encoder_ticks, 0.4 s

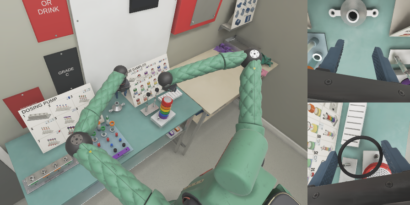R joints 131 44 -126 120 -94 99 137, 694 -300 269, 21 -57 -80, -94 -34 0, 75. L joints 92 18 -86 78 90 -94 48, 890 -38 172, 0 0 -100, -21 -98 0, 50. Torso joints 630. Base. Camera 130 460 1152, 44 -49 -75, -64 -76 12
3537,2546,613,3418,979,3170,3602,75,3091,2255,1070,2934,3076,975,2589,50,630,0,0,2048

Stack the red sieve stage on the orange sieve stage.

3561,2450,560,3492,914,3222,3690,72,3065,2259,1046,2909,3055,1011,2635,50,631,0,0,2048
